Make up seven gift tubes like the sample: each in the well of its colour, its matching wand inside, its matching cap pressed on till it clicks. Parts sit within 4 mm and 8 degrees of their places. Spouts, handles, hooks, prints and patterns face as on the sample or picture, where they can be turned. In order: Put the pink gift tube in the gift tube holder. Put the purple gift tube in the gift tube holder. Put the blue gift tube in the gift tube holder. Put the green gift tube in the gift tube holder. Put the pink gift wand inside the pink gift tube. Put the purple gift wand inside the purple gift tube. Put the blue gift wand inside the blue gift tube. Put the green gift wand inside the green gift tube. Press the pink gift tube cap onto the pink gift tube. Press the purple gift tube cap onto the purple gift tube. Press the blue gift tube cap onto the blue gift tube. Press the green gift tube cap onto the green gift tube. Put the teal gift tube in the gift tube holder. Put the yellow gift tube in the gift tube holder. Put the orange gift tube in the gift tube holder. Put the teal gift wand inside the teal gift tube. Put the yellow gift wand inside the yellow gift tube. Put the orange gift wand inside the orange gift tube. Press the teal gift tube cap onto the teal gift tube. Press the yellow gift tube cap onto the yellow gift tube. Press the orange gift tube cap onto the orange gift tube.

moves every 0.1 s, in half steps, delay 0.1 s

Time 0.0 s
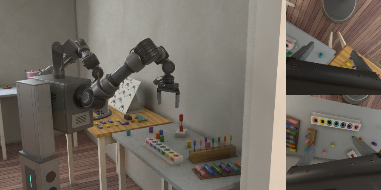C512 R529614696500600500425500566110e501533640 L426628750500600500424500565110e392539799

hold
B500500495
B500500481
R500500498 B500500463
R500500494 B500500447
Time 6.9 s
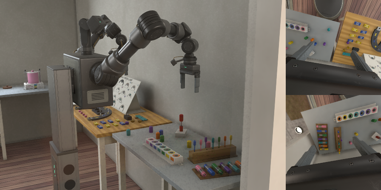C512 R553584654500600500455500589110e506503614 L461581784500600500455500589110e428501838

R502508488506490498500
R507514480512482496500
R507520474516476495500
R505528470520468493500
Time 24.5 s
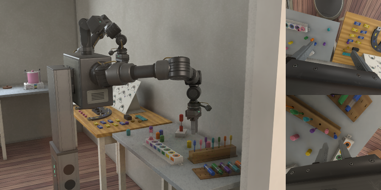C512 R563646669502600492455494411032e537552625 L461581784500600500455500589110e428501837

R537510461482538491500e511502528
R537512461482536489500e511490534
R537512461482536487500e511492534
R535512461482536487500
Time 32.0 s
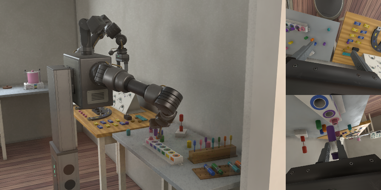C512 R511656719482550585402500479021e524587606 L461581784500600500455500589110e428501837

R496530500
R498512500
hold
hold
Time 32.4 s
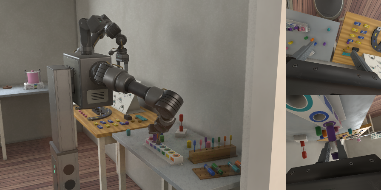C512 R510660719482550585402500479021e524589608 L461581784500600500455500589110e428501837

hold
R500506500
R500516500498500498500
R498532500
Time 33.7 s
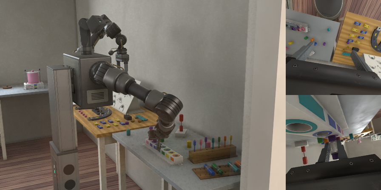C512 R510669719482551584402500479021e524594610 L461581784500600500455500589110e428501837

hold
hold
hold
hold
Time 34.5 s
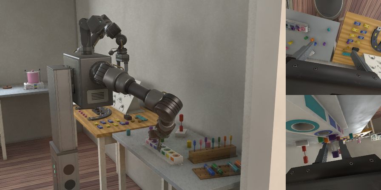C512 R511667716482551584402500479032e523593609 L461581784500600500455500589110e428501837

R530478443476500495500
R545486434468500493500e497438472
R553494426462500493500
R559500422458500492500
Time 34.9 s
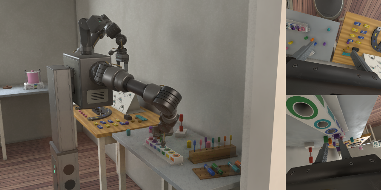C512 R519664703485568572402500480032e522581601 L461581784500600500455500589110e428501837

R559502422456500492500
R561504422456500490500
R561506420456500490500
R561508420456498490500e519468519
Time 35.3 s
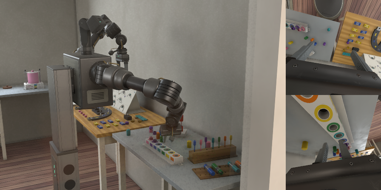C512 R529664690489584553402501480032e522575600 L461581784500600500455500589110e428501837

R561508420458498492500
R561510420456500492500
R561510418456500490500
R563510420456500490500
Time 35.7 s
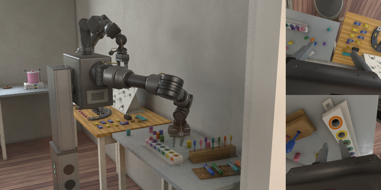C512 R542666672495597525402500479032e526569605 L461581784500600500455500589110e428501837

R563508420456500490500
R561508420456500492500e532484547
R561510420456498490500
R563510420456498490500
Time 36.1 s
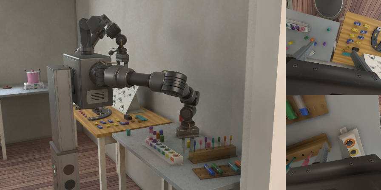C512 R555667656501600497402500479032e531566612 L461581784500600500455500589110e428501837

R561510420458500490500
R563512420458500492500
R561514422456500492500
R561516424456498490500e530514567
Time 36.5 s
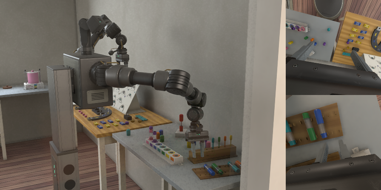C512 R565669643506596473402500479032e535567619 L461581784500600500455500589110e428501837

R550516438462498491500
R536516457472498493500
R519514477484500497500
R508508488492500498500
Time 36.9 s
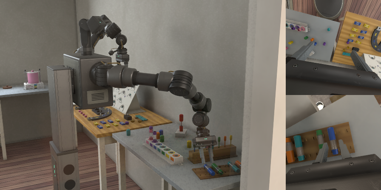C512 R575673632510587452402500478032e540571631 L461581784500600500455500589110e428501837

hold
hold
hold
R498518502
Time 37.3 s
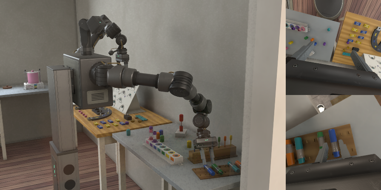C512 R575673631511586451402500478032e540571632 L461581784500600500455500589110e428501837

R498536502
R498542500
R500532500
R500518500
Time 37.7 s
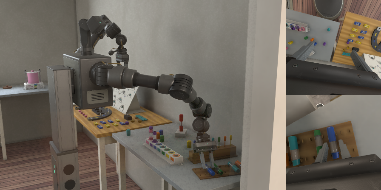C512 R575680631511586451402500478032e540576634 L461581784500600500455500589110e428501837

hold
hold
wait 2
R502500500500500500487
hold
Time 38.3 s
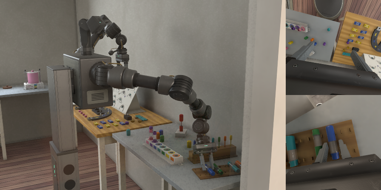C512 R574680631511586451402500478032e540577634 L461581784500600500455500589110e428501837

R500500500
hold
hold
hold
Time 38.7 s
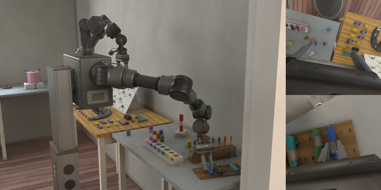C512 R575681631511586451402500478021e540577634 L461581784500600500455500589110e428501837

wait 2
R500482500
R498466502502500502500
R489450518514500503500
R475446533528500505500
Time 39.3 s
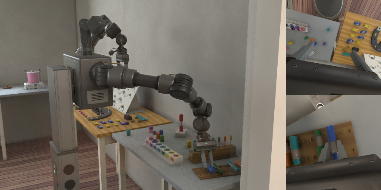C512 R574675632510588454402500478021e539573631 L461581784500600500455500589110e428501837

R460448551538500507500
R452458560540500509500e474462437
R445466570540500509500
R445472576542500510500
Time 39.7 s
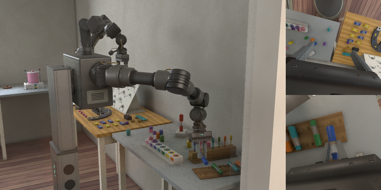C512 R565666644506597477402501478021e534565618 L461581784500600500455500589110e428500837

R445476574542500510500
R443478576542502510500
R443480576542502510500
R441482576542500510500
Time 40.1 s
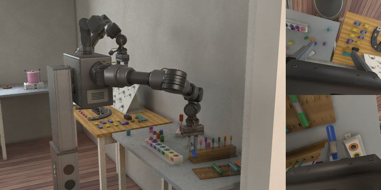C512 R556662656501600501402501479021e530564610 L461581784500600500455500589110e428501837

R441482576542500510500
R441482578542500510500e471508463
R441484578542500510500e475510469
R443484578542500510500e477512473
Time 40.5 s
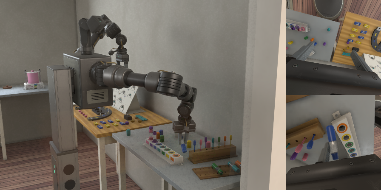C512 R545659671495596528402501479021e524566602 L461581784500600500455500589110e428501837

R441486576542500510500e475516473
R441488576542500510500e481518479
R441490576542500510500
R441492576542500510500
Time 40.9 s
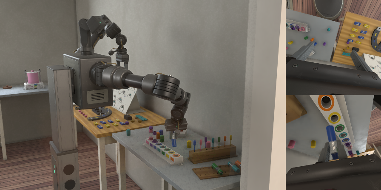C512 R532656687488583555402500479021e520570597 L461581784500600500455500589110e428501837

R441496576544502510500
R441500574544502510500
R443508570542500510500
R450514564538500507500
